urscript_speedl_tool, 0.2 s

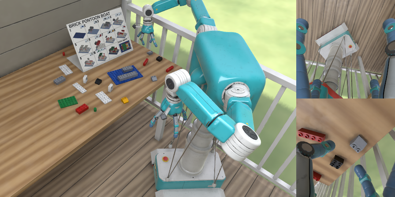R 98 1031 1651, 7 99 -14, 77 3 64, 46, tips 0 -30 123, 96 0 108, 0 30 123, -92 0 112. L 166 832 761, 0 100 0, -94 0 -33, 126, tips 0 73 123, 73 0 123, 0 -73 123, -73 0 123. Base. Camera 1134, 7 68 73, 99 -10 0

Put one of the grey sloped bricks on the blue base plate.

speedl(in_tool([0.042, 0.141, 0.105, -0.12, -0.10, -0.06]), a=5) # right
rq_move(162) # right
set_thumb([0.000, 0.000, 0.000]) # right
set_index([0.000, 0.000, 0.000]) # right
set_middle([0.000, 0.000, 0.000]) # right
set_ring([0.000, 0.000, 0.000]) # right
speedl(in_tool([0.000, 0.000, 0.000, 0.00, 0.00, 0.00]), a=5) # left
rq_move(0) # left
set_thumb([0.000, 0.000, 0.000]) # left
set_index([0.000, 0.000, 0.000]) # left
set_middle([0.000, 0.000, 0.000]) # left
set_ring([0.000, 0.000, 0.000]) # left
set_base([0.000, 0.000, 0.00])
